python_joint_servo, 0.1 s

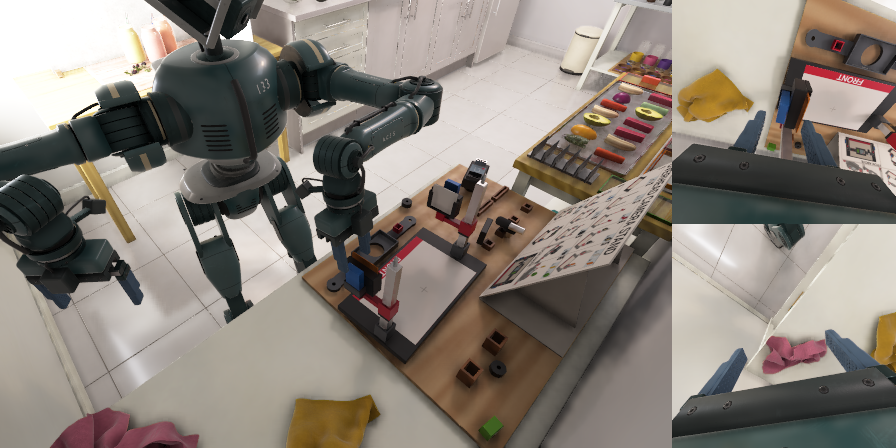R joints 120 82 -104 119 101 -102 67, 351 -371 1018, 1 0 -100, 50 87 0, 110. L joints 97 19 -86 90 85 -95 83, 501 42 1005, 20 5 -98, -22 98 0, 51. Torso joints 360. Base. Camera 854 -231 1544, -59 39 -71, 55 84 0
right.servo_j([2.088, 1.435, -1.809, 2.081, 1.760, -1.774, 1.176])
right.gripper.move(0.110)
left.servo_j([1.692, 0.324, -1.496, 1.569, 1.478, -1.666, 1.456])
left.gripper.move(0.051)
torso.move(0.360)
base.move(0.000, 0.000, 0.000)

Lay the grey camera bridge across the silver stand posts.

right.servo_j([2.089, 1.434, -1.809, 2.081, 1.761, -1.775, 1.177])
left.servo_j([1.716, 0.381, -1.468, 1.630, 1.527, -1.683, 1.357])
left.gripper.move(0.073)
